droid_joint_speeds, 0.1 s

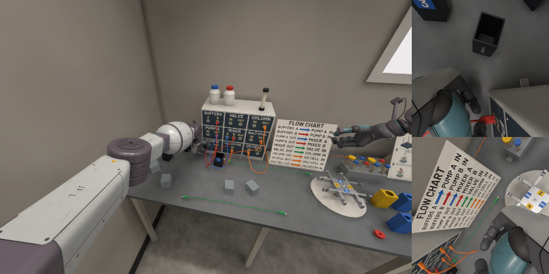R joints 34 69 -1 79 100 -82 94, 669 -615 1141, 39 88 -27, 20 -36 -91, 7, tips 24 39 133, 26 78 136, 8 55 93. L joints 88 2 -104 31 -81 51 -52, 955 -71 857, 29 -75 -60, -4 -63 77, 7, tips 24 -38 134, 27 -78 135, 8 -54 93. Torso joints 541. Base. Camera 153 -6 1536, 81 -6 -58, -7 -100 0

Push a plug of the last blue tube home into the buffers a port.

[0.00, 0.00, -0.01, 0.01, -0.01, 0.00, 0.01, 0.94, 0.000, 0.000, 0.000, 0.000, 0.000, 0.000, 0.000, 0.000, 0.000, 0.12, 0.32, -0.08, 0.56, -0.09, -0.04, 0.28, 0.94, 0.000, 0.000, 0.000, 0.000, 0.000, 0.000, 0.000, 0.000, 0.000, 0.000, 0.000, 0.000, 0.00]
